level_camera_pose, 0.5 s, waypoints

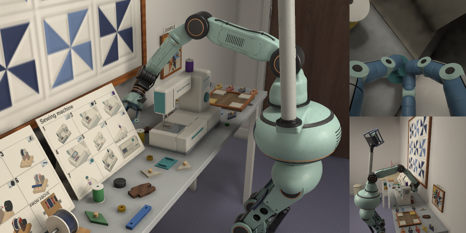R -223 756 1678, -39 68 -62, -92 -36 18, 8, tips 0 -16 146, 4 2 141, -12 9 146. Base. Camera 817, 0 39 92, 100 0 0
R444689669461568438408464518008t500500500i500500500m500500500 B500500500

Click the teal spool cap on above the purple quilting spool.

R465654691450564442414469540000t501509496m505488496
